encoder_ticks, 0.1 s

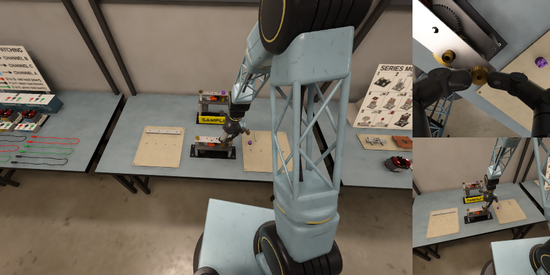R joints -25 32 -6 125 9 24 54, 554 173 1012, 0 0 -100, 74 -68 0, 17, tips 0 -23 157, 30 107 170, 0 17 160, -30 106 171. Torso joints 651. Base. Camera 11 215 1791, 56 10 -82, 17 -99 0
1766,2409,1974,3466,2146,2323,2661,17,0,-23,157,30,107,170,0,17,160,-30,106,171,651,0,0,2048

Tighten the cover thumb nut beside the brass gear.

1731,2415,1933,3467,2203,2322,2780,2,0,-7,148,30,99,175,0,-12,141,-30,102,173,650,0,0,2048
